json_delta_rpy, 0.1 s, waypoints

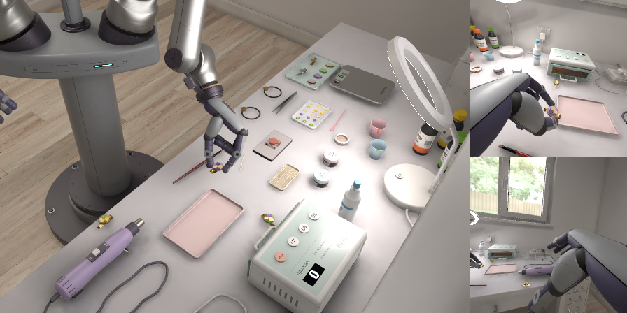R 510 -80 218, 32 66 -68, 85 12 51, 106, tips 16 -12 136, 28 115 137, 6 116 138, -18 116 134. L 579 347 66, 56 -34 -75, -42 -90 9, 2, tips 17 -32 137, 24 -69 138, 6 -33 84, -11 -28 75. Camera 1302 221 835, -69 15 -71, 18 98 4

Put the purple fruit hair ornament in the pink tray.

{"right": {"rotation": {"roll": 0.0, "pitch": 0.0, "yaw": 0.1}}, "left": {"position": {"x": 85.5, "y": -50.8, "z": -5.3}, "rotation": {"roll": 0.5, "pitch": -0.2, "yaw": -2.1}, "grip": 0.00, "thumb": {"thumb_x": 0.9, "thumb_y": -8.5, "thumb_z": -1.8}, "index": {"index_x": -1.0, "index_y": 9.2, "index_z": -3.0}, "middle": {"middle_x": 0.0, "middle_y": 0.6, "middle_z": -4.3}, "ring": {"ring_x": 0.0, "ring_y": 0.0, "ring_z": -3.1}}}
